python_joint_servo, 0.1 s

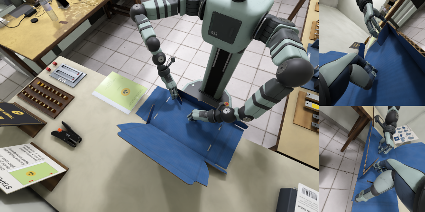R joints 87 47 83 115 46 3 -95, 431 -82 842, -1 -1 -100, 34 94 -1, 81, tips 12 -10 103, 17 88 105, 3 90 105, -11 91 102. L joints 110 24 7 100 -43 -1 -82, 494 102 811, 16 -32 -93, -40 84 -36, 0, tips 18 -37 68, 14 -42 105, 5 -36 63, -9 -34 56. Torso joints 690. Base. Camera 847 232 1606, -34 -35 -87, -63 77 -6
right.servo_j([1.522, 0.827, 1.449, 2.003, 0.808, 0.046, -1.665])
right.gripper.move(0.081)
right.move_thumb(0.012, -0.010, 0.103)
right.move_index(0.017, 0.088, 0.105)
right.move_middle(0.003, 0.090, 0.105)
right.move_ring(-0.011, 0.091, 0.102)
left.servo_j([1.916, 0.416, 0.127, 1.751, -0.748, -0.023, -1.434])
left.gripper.move(0.000)
left.move_thumb(0.018, -0.037, 0.068)
left.move_index(0.014, -0.042, 0.105)
left.move_middle(0.005, -0.036, 0.063)
left.move_ring(-0.009, -0.034, 0.056)
torso.move(0.690)
base.move(0.000, 0.000, 0.000)

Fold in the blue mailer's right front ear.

right.servo_j([1.513, 0.786, 1.440, 2.058, 0.798, 0.116, -1.600])
right.move_thumb(0.013, -0.010, 0.103)
right.move_index(0.018, 0.089, 0.104)
right.move_ring(-0.010, 0.090, 0.102)
left.servo_j([1.874, 0.398, 0.134, 1.721, -0.728, -0.016, -1.428])
left.move_index(0.013, -0.052, 0.106)
left.move_middle(0.005, -0.037, 0.063)
left.move_ring(-0.009, -0.033, 0.056)
torso.move(0.688)
